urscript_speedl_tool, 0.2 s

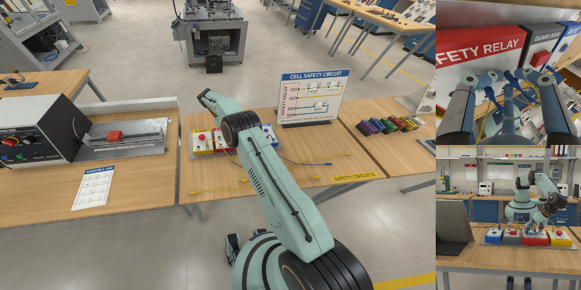R 87 647 555, 57 79 -22, 73 -61 -30, 23, tips 0 -18 145, 18 10 147, -18 10 147. Base. Camera 715, 0 81 58, 100 0 0

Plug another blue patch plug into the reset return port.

speedl(in_tool([0.003, 0.014, -0.004, 0.64, 0.01, 0.01]), a=5)
rq_move(193)
set_thumb([0.000, -0.013, 0.001])
set_index([0.000, 0.000, 0.000])
set_middle([0.000, 0.000, 0.000])
set_base([0.000, 0.000, 0.00])
